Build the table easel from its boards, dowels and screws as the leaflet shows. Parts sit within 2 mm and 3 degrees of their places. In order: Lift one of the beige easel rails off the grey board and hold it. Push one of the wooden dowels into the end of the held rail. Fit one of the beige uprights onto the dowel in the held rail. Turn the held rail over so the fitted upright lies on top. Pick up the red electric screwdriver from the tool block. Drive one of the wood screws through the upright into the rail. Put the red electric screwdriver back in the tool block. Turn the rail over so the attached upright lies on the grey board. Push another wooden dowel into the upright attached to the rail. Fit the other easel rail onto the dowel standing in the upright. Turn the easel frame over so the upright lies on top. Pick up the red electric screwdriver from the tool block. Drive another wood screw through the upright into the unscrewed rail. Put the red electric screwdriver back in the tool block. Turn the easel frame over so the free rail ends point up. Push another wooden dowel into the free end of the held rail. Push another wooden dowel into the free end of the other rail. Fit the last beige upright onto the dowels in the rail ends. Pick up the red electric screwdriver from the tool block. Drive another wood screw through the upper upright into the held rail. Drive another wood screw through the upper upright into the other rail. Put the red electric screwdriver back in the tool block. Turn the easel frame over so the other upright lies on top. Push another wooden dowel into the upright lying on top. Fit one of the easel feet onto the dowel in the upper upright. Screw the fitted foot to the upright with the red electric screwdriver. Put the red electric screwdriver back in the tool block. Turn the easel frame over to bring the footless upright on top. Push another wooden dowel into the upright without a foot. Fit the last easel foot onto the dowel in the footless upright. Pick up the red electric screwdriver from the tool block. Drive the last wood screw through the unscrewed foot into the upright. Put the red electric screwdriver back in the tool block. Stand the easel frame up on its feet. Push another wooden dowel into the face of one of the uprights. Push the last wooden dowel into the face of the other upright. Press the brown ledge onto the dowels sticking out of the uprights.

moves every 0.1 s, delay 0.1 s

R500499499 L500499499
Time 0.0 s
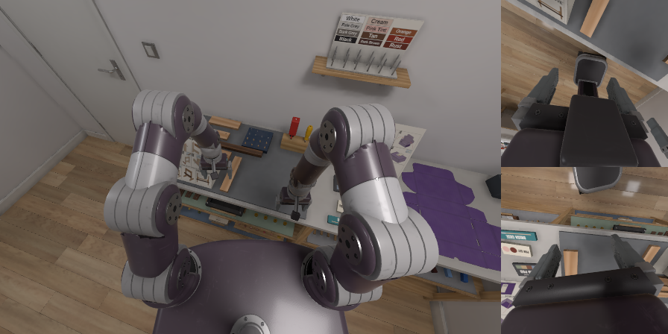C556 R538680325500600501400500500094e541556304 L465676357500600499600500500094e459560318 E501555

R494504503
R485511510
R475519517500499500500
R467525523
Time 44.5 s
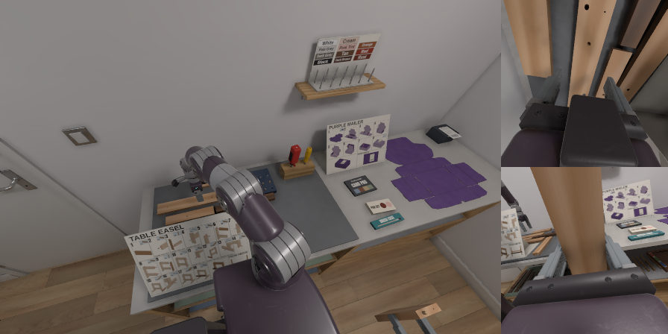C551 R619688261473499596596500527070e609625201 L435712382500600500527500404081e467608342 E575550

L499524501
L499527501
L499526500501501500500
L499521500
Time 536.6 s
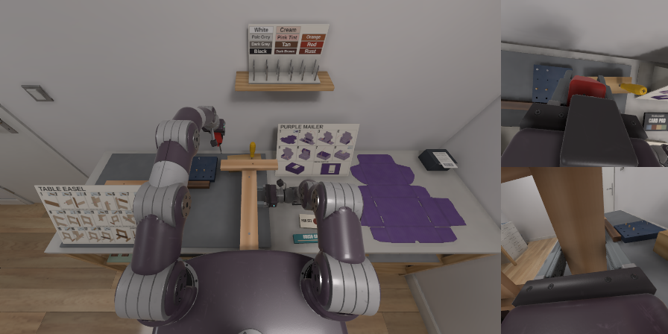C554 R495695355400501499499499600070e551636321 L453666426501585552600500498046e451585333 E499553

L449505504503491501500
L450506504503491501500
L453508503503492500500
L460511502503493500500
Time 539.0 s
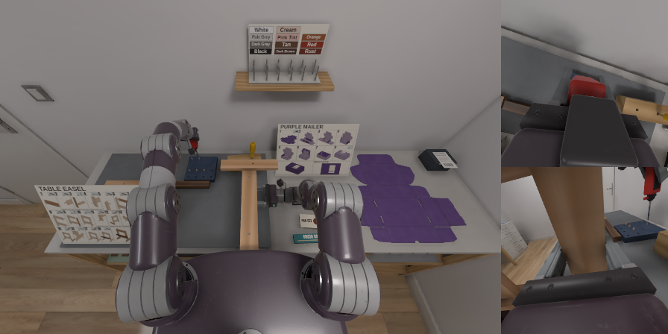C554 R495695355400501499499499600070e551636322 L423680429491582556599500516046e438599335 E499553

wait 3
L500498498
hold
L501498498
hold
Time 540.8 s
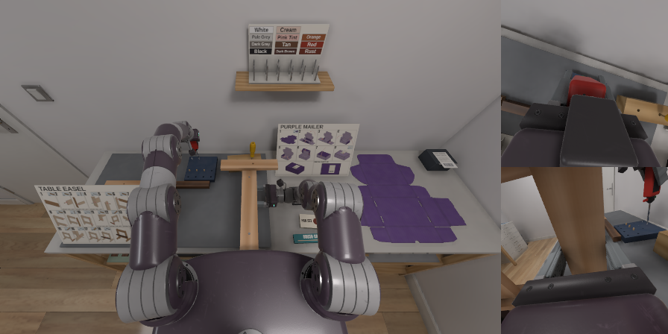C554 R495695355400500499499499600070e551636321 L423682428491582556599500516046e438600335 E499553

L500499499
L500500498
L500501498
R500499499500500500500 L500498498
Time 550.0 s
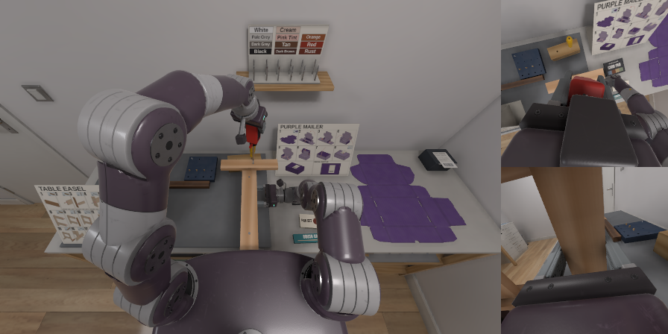C554 R495695355400500498498499600070e551636322 L504614377520587545592499461046e466540290 E499553

L500504498
R500499499500500500500 L499498498
L499498498
hold
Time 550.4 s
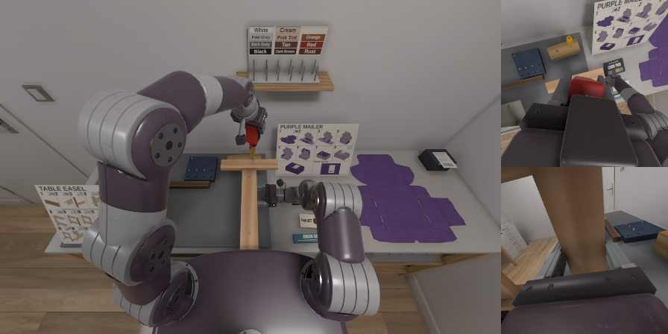C554 R495695355400500498498499600070e551636322 L504614377520587544592499461046e466540291 E499553

hold
hold
hold
hold
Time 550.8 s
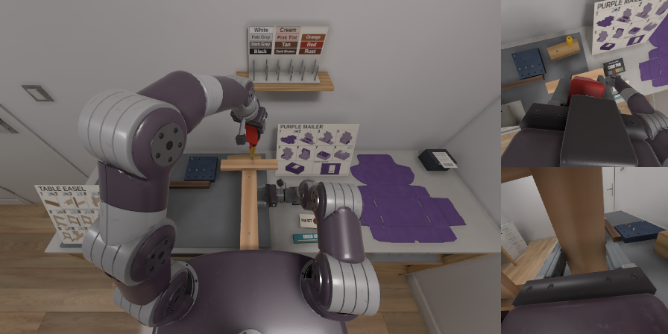C554 R495695355400500498498499600070e551636322 L504614377520587544592499461046e466540290 E499553

L500499499501500500500
L500500499
L499502499
L499503499
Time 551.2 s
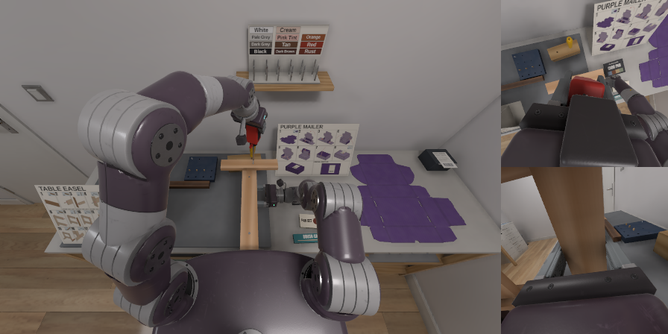C554 R495695356400500498498499600070e551636322 L504614377520587546592499461046e466540291 E499553

L500498498
hold
hold
L499498499
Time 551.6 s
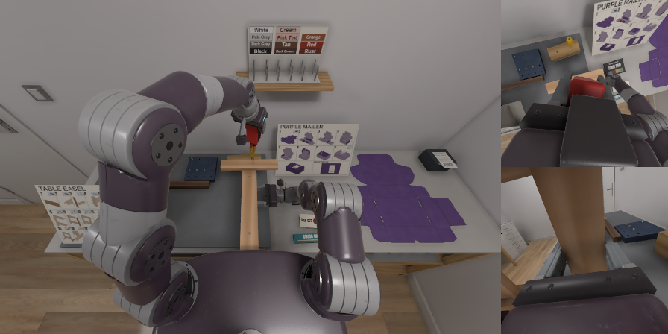C554 R495695355400500498498499600070e551636322 L504614377520587545592499461046e466540290 E499553

hold
hold
hold
L499499499
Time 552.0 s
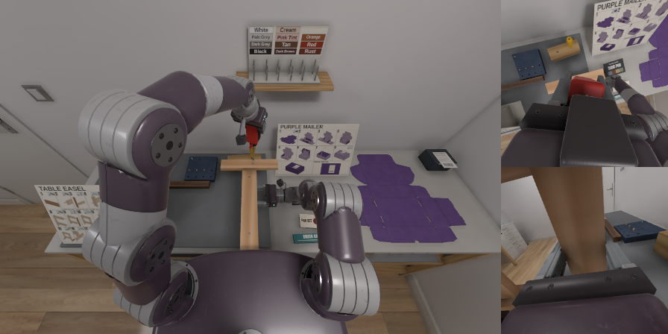C554 R495695355400500498498499600070e551636322 L504614377520587545592499461046e466540290 E499553

L498499499
L498499498
L499499497
L501499497
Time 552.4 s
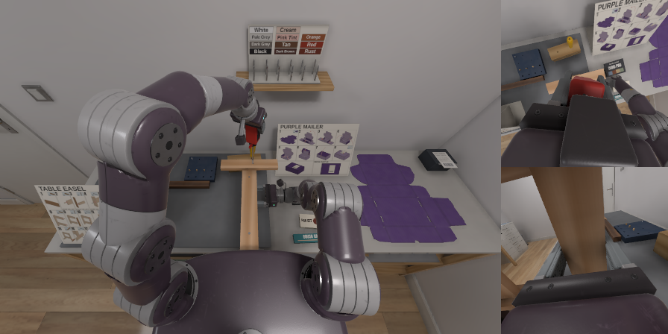C554 R495695355400500498498499600070e551636322 L503615377520587545592499461046e466540290 E499553

L502499497
L502499498
L501499500
L500499501
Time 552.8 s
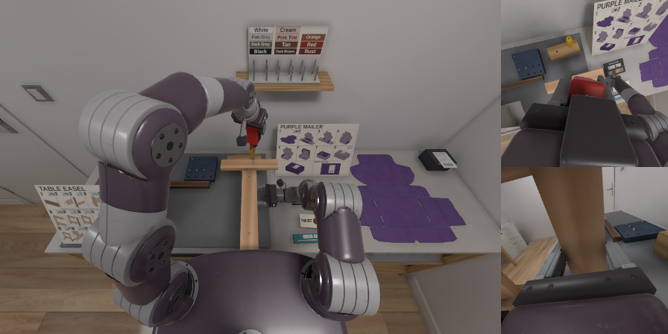C554 R495695355400500498498499600070e551636322 L504615377520587545592499461046e466540290 E499553

L499499500
L498499500
L497499499
L497499498
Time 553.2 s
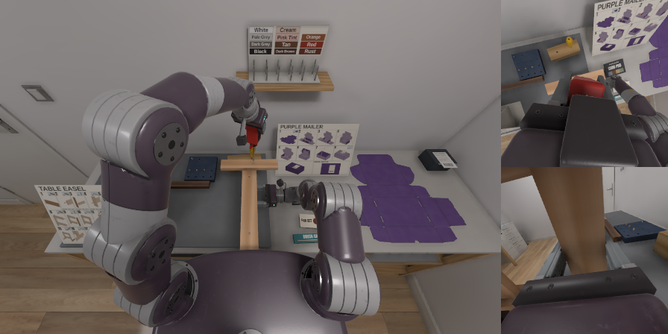C554 R495695355400500498498499600070e551636322 L504616378520587545592499461046e466540291 E499553

L498499497
L500500497
L501500497
hold
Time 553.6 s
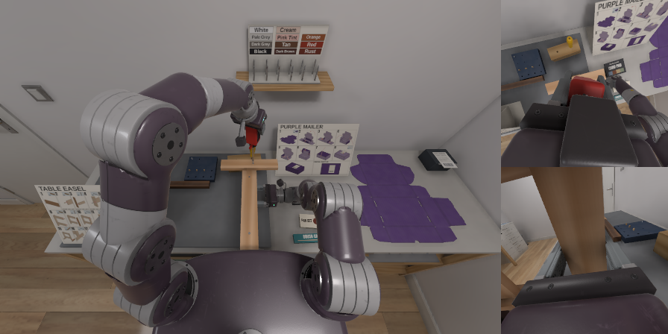C554 R495695355400500498498499600070e551636322 L504616377520587545592499461046e466540291 E499553

hold
hold
L500500499
L500502498
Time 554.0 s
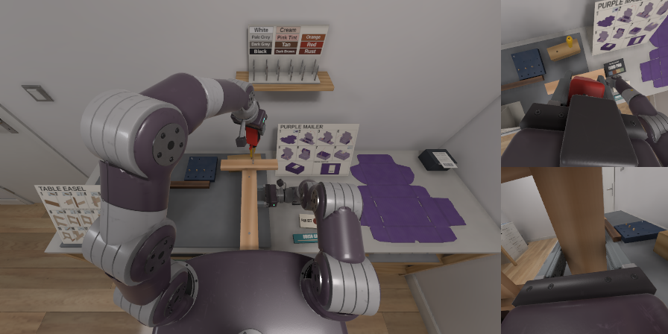C554 R495695355400500498498499600070e551636322 L504617377520587545592499461046e466540291 E499553

L499504497
L499505497
L499505498
L499505497
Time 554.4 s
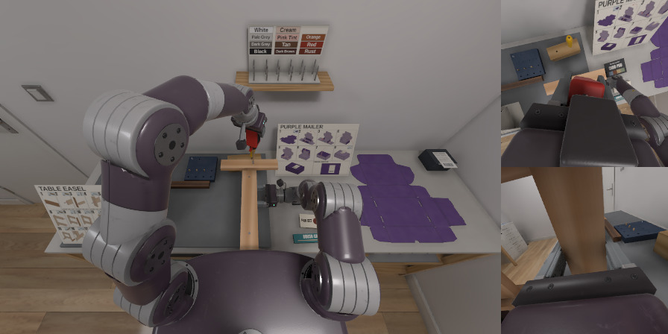C554 R495695355400500498498499600070e551636322 L504619377520587546592499461046e466541291 E499553

L499506497
L499508497499500500500
L499509498
L499510498
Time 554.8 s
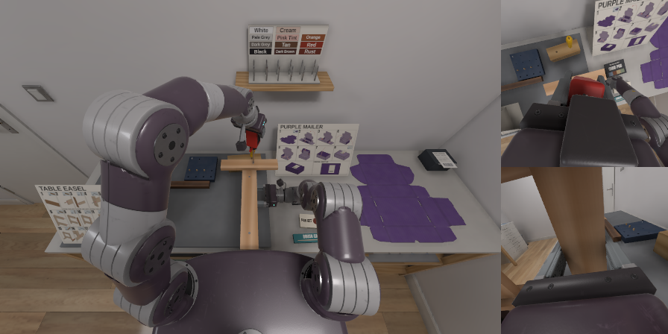C554 R495696356400500498498499600070e551636323 L504619377520586547592499461046e466541292 E499553

hold
L500511498
hold
hold
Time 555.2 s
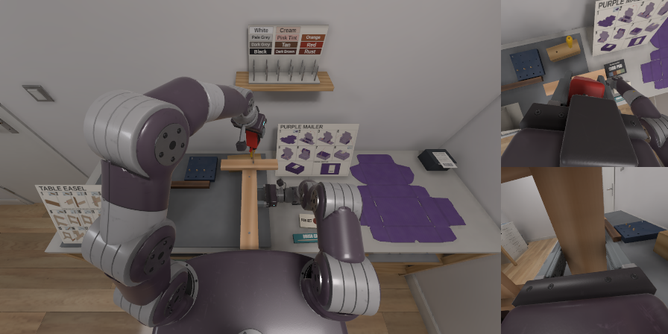C554 R495696356400500499499499600070e551636323 L504619377520586547592499461046e466541292 E499553

hold
hold
hold
hold
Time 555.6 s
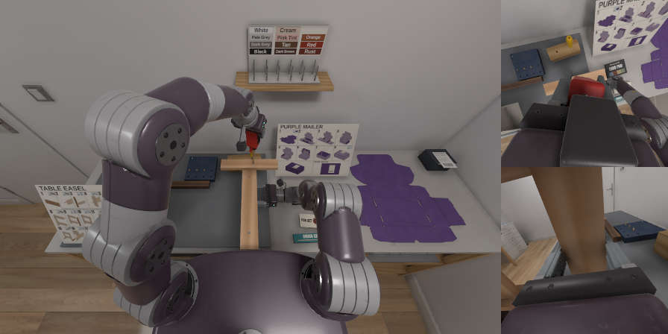C554 R495695356400500499499499600070e551636323 L504620377520586547592499462046e466541292 E499553

L500510498
hold
hold
hold
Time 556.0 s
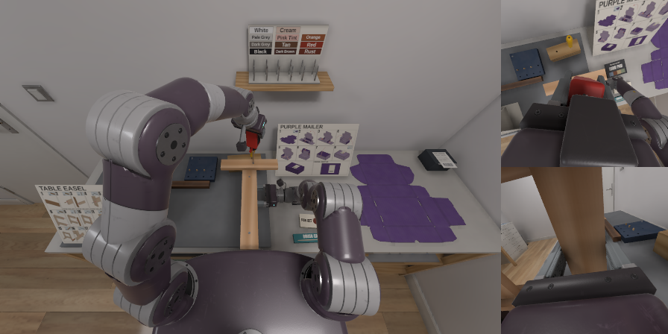C554 R495695356400500499499499600070e551636323 L504620377520586547592499462046e466541292 E499553

L500510497
hold
hold
L500510498
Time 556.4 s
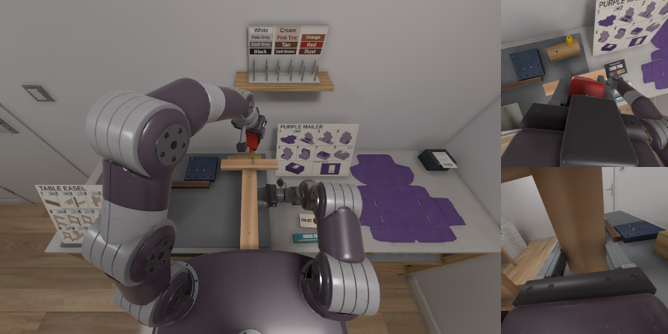C554 R495695356400500499499499600070e551636323 L504620377520586547592499462046e466541292 E499553

hold
hold
L500510498
hold
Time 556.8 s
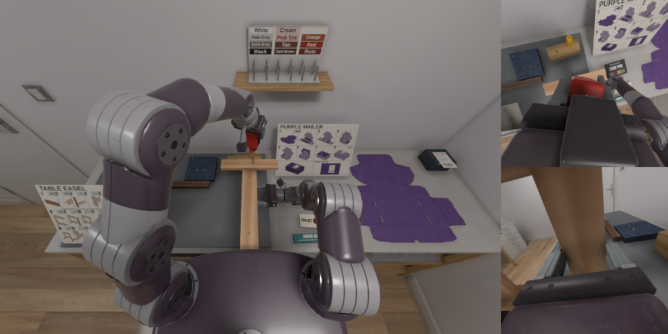C554 R495695356400500499499499600070e551636323 L504621377520586547592499462046e466541292 E499553

hold
L500510497
hold
L500510498
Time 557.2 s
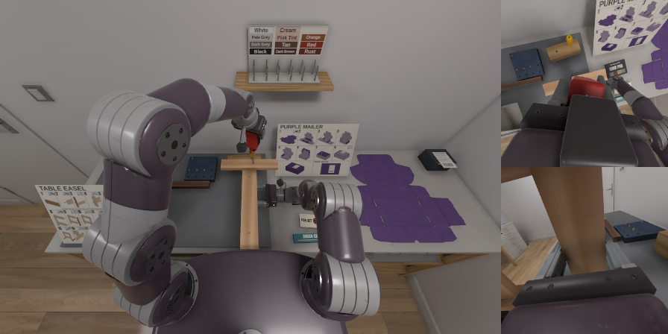C554 R495695356400500499499499600070e551636323 L504621377520586547592499462046e466541292 E499553

L500510498
hold
hold
L500510498
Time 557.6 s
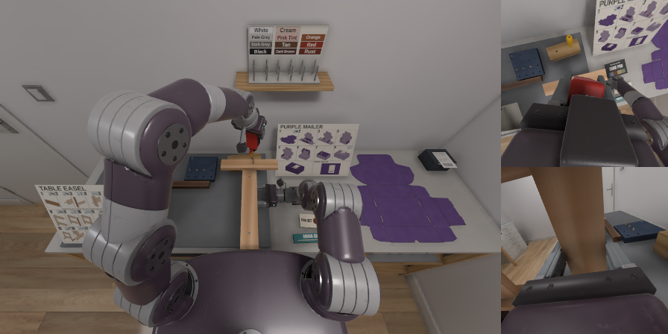C554 R495695356400500499499499600070e551636323 L504621377520586547592499462046e467541293 E499553

hold
L500510497
L500510497
hold
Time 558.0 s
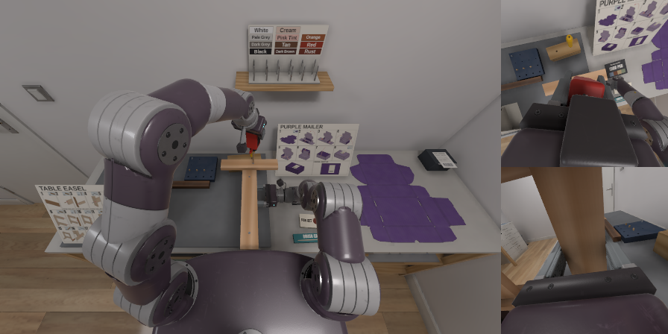C554 R495695356400500499499499600070e551636323 L504621377520586547593499462046e467541293 E499553

L500510498
hold
L500510498
hold
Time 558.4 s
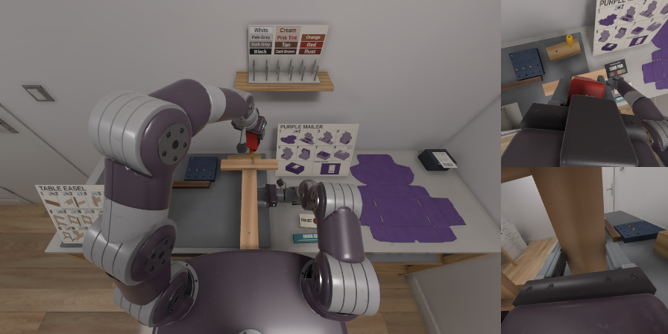C554 R495695356400500499499499600070e551636323 L504622377520586547593499462046e467541293 E499553

L500510497
hold
L500510498
L500510498
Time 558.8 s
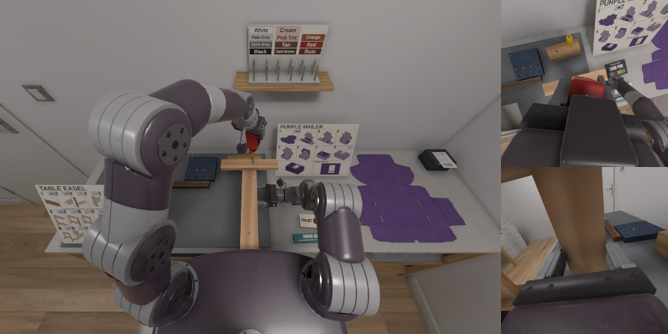C554 R495695356400500499499499600070e551636323 L504622377520586547593499462046e467541293 E499553

hold
L500511497
hold
hold
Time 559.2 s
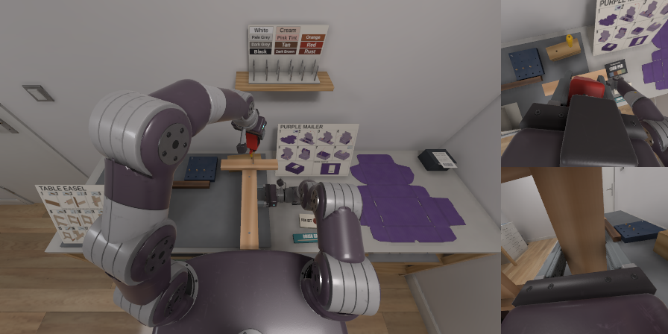C554 R495695356400500499499499600070e551636323 L504622377520586547593499462046e467541293 E499553

L500510498
hold
L500511498
hold
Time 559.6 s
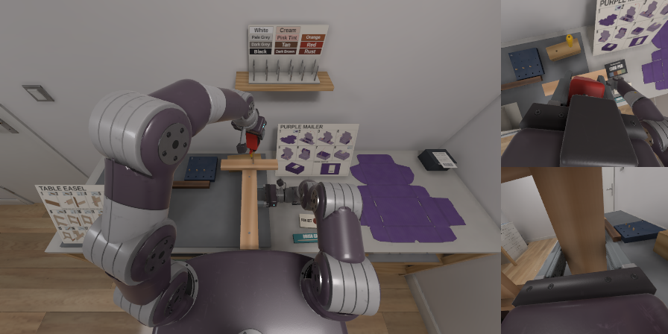C554 R495695356400500499499499600070e551636323 L504622377520586547593499463046e467541293 E499553

hold
L500510497
hold
hold
